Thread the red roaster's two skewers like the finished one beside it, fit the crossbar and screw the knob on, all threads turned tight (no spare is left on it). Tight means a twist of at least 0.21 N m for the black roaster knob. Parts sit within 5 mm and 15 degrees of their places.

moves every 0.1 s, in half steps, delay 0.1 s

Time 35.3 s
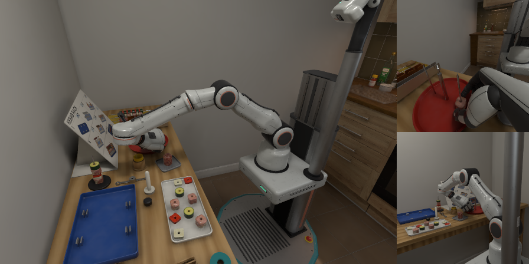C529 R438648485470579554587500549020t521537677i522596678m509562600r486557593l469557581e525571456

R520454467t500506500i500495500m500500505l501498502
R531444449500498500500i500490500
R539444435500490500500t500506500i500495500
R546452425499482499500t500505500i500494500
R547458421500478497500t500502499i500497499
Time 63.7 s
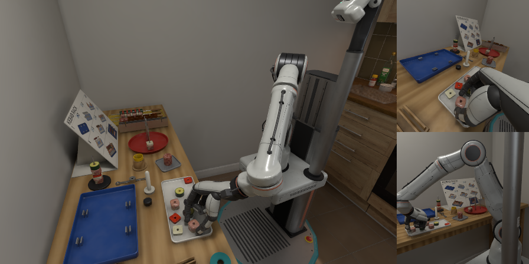C529 R498649368465590473440500580015t522543677i529597678m502562605r486557594l470556584e580542443

Rt500504500i500504500
Rt499504500i498504500m501500500
Rt500504500i497504500m502500500
Rt500504500i496504500m503500500
Rt500504500i497503500
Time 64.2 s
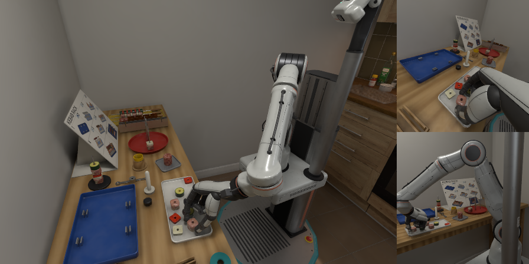C529 R498648368465590473440500580012t522549677i528602679m504561605r486557594l470556584e580542443

Rt500504500i497502500m502501501
Rt500504500i498501500
Rt500504500i498501500m502501500
Rt499504500
Rt499504500i498500500m501500500
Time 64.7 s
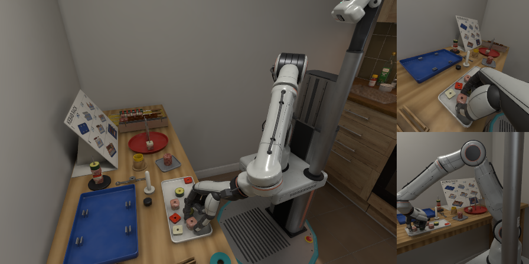C529 R498648368465590473440500580009t522554677i524606679m507562605r486557594l470556584e580542443

Rt500502499i499496499m501500500r500500499
Rt501504498i500492499m501500497r500500497l500500497
Rt501507497i500489498m501500495r500500496l501500496
Rt501508497r500500496
Rt501509497m501500495r500500496l501501496
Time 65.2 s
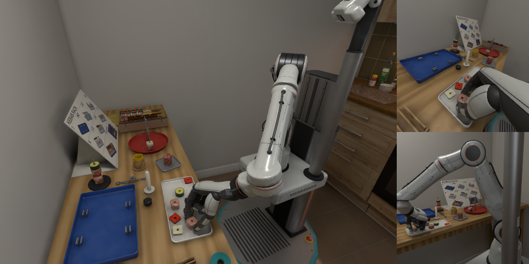C529 R498649368465590473440500580006t521555676i522604678m508562602r486557591l470556582e580542443

Rm500500496r500500496
Rm500500496r500501496l500501497
Rm500500496r500501496l500501497
R501496501
R501482501t500508497m500500496r499501496l500501497
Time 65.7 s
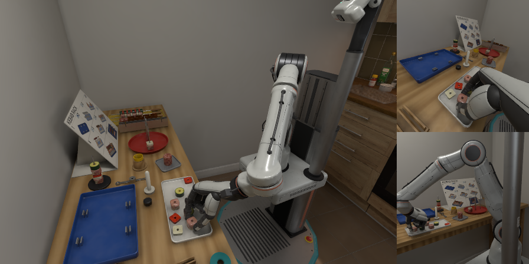C529 R498648368465590473440500580006t521556676i522604678m509562595r486558584l470558576e580542443

R500462503m500500496l500501497
R492446517500496500500
R483436536500492500500m500502498r500502498l500501498
R474438560500486500500
R464444576500482500500
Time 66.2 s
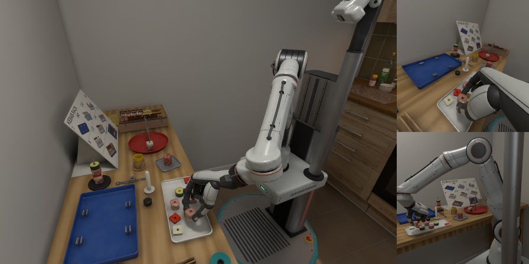C529 R496636373466590472436500577006t521556676i522604678m509563590r486560580l469559572e584538455

R459450588500480500500
R459452588500480500500
R459452588500480500500
R459450588499480501500
R459450588500480503500
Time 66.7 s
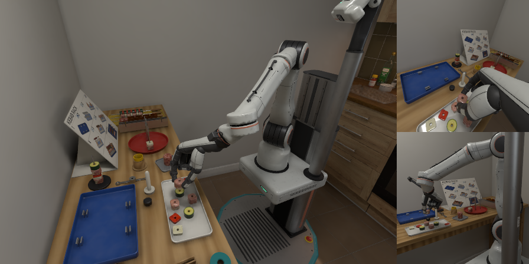C529 R486624393473590466423501564007t521556676i522604678m509564590r486560580l469560572e593535473

R459452588501480501500
R456450588501480501500
R458450586501482501500
R460452583499482501500
R460456581499482501500
